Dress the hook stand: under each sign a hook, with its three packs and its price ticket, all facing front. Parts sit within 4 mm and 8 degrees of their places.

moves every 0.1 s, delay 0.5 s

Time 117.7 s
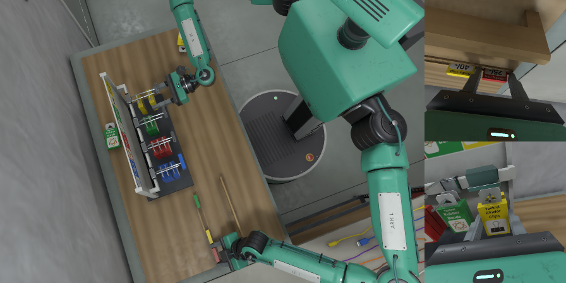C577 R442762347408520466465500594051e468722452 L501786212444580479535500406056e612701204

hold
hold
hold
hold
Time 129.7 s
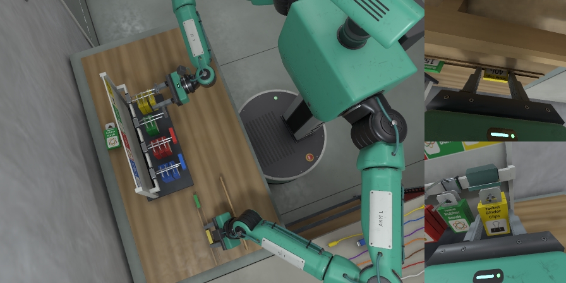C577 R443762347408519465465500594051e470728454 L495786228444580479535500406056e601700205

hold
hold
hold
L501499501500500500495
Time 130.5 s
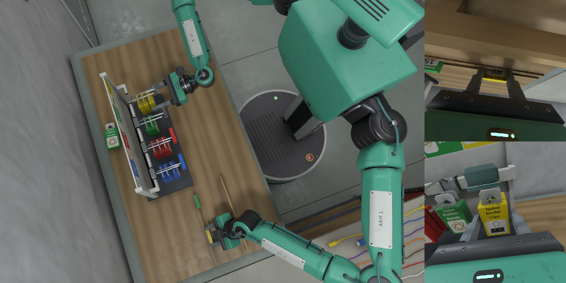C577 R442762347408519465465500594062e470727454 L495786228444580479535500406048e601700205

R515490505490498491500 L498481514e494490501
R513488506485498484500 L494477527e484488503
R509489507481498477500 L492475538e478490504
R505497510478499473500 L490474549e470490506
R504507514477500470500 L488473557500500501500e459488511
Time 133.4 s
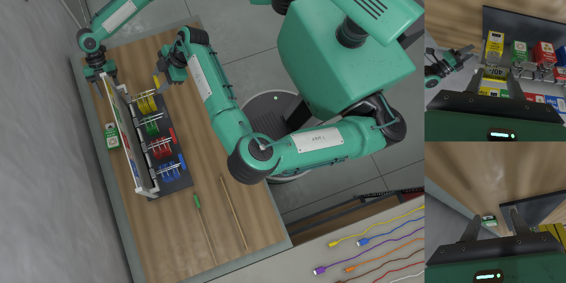C577 R399779357517578440597499526062e465719445 L452729351442578478535500406048e522672279

R508499488
hold
hold
hold
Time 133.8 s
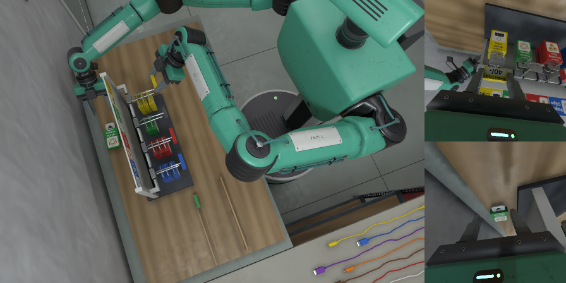C577 R396779339516579440597500526062e461720427 L450730351441578478535500406048e522673280

hold
hold
R502498499 L502498499
L503498498
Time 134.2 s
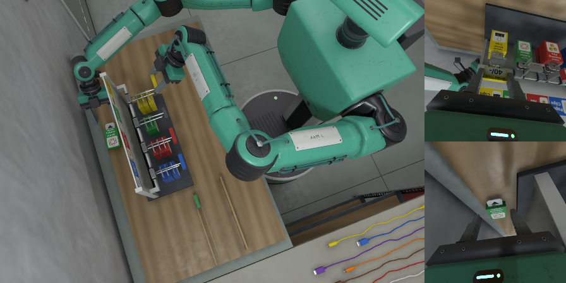C577 R398780333515579440597500525062e461720425 L450730352441578478535500406048e521673280

hold
R502498499
L501499499
hold
R502500499500500500497 L501500499
R503503497500500500497 L501503499
R505508494 L501504499500501500500
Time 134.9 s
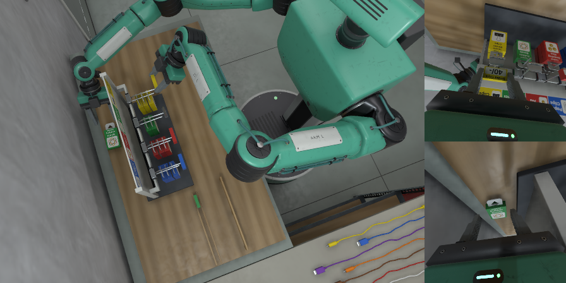C577 R399780333515579440597500525062e461720425 L451730351441578478535500406048e522673280

R506513490 L501504500
R506516487 L502503500
R505515487 L502503500
R504512490e501505485 L502503499
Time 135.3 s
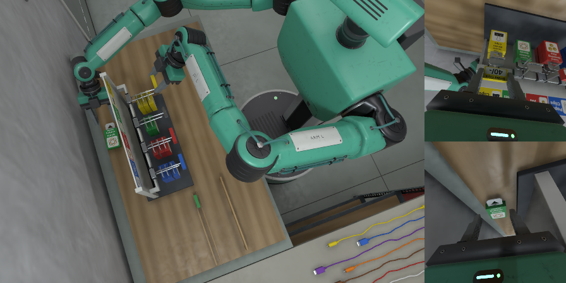C577 R399780333516579440597500525059e461721425 L451730351441578478535500406048e522673280

R503508493 L501505499
R502503497 L501506500
L501506500
R502499500 L501505499
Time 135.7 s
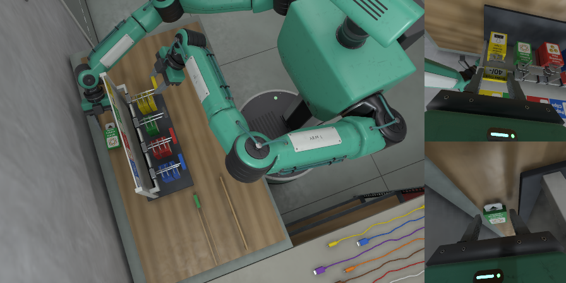C577 R400786328516579440597500525059e462724422 L450733351441578479534500406048e521675280

L501504499
hold
hold
hold
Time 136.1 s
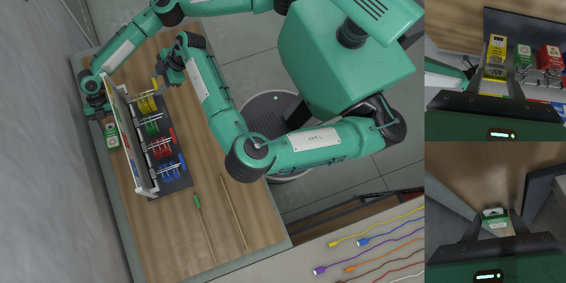C577 R401790326516579440597500525059e462725419 L450735351441578479534500406048e521676280

R501498500500500500489 L501499499500500500510
L501499499500500500508
R502498499
L502499500
R502497500500500500496 L503497500
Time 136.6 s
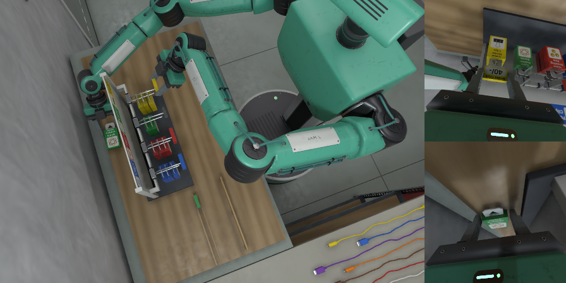C577 R401790326516579440597500525059e462725419 L450737351441578479534500406048e521677280

R502493500 L506495501
R501487502 L511492502
R500482505 L519490504
R497481511 L527492501
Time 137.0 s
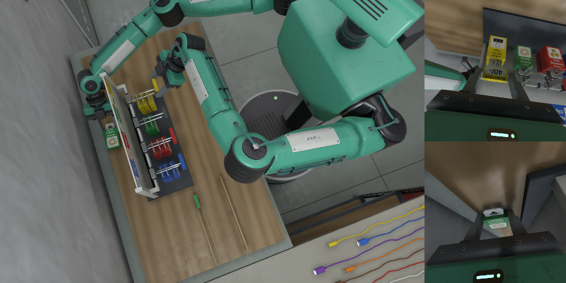C577 R401790326516579440597500525051e462725419 L450737351442578479534500406056e521677280

R494483519 L532498492
R491487526 L531506478501500499500
R488492530 L526516462e513502463
R487495534 L522523450e517507455
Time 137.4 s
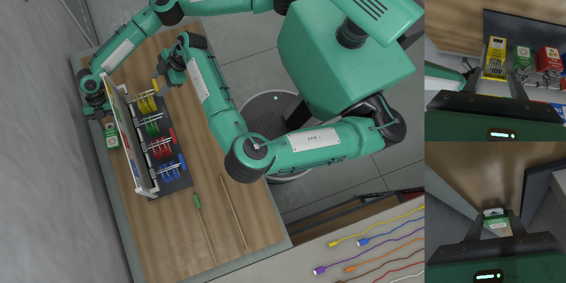C577 R401787326516579440597500525051e462724420 L452735351441578479534500406056e521676280

R486497536 L520526444500499499500
R487497535e500497505 L519526443
R487497536 L519526441500500499500
R490495535500499502500 L519526441500500499500
